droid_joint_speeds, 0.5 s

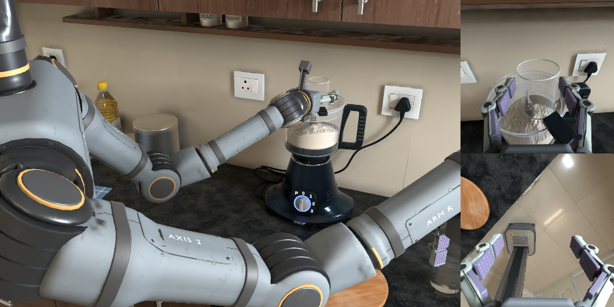R joints 56 0 60 0 -116 0, 642 -217 290, 0 0 -100, 0 -100 0, 106. L joints 33 8 80 -49 -50 51, 735 423 383, 73 66 -14, 67 -74 0, 74. Torso joints 873. Camera 148 -611 801, 27 85 -45, 95 -32 -3

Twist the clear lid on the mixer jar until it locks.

[0.00, 0.00, 0.01, 0.00, 0.00, 0.00, 0.00, 0.27, -0.17, -0.79, -1.15, -0.27, 0.99, 0.31, 0.000]
